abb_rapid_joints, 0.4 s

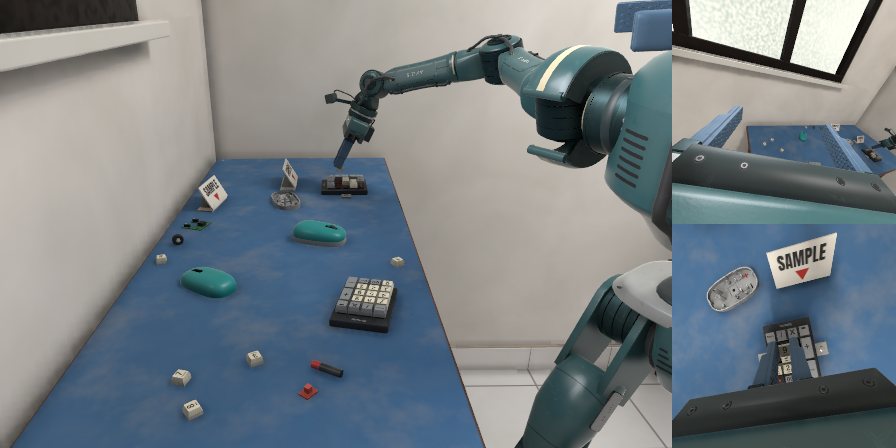R joints 74 122 -96 67 -59 55 -34, 126 -800 76, 37 -20 -91, -49 -87 -1, 16. L joints 61 38 -14 130 -108 68 23, 428 96 431, 62 -78 -7, -78 -62 3, 110. Torso joints 356. Base. Camera 782 311 444, -46 -80 -38, -86 51 0
T_ROB_R: MoveAbsJ [73.9,122.1,-95.7,67.1,-59.5,54.6,-34.3], vmax, fine, tool0;
T_ROB_R: g_MoveTo 16.3;
T_ROB_L: MoveAbsJ [60.9,37.9,-14.2,130.2,-107.8,67.8,22.5], vmax, fine, tool0;
T_ROB_L: g_MoveTo 110.0;
Set_torso [355.5];
Set_base [0.0,0.0,0.0];

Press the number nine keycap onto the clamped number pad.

T_ROB_R: MoveAbsJ [76.4,120.2,-99.6,62.6,-58.0,53.7,-37.6], vmax, fine, tool0;
T_ROB_R: g_MoveTo 15.0;
T_ROB_L: MoveAbsJ [60.9,37.9,-14.3,130.2,-107.8,67.8,22.5], vmax, fine, tool0;
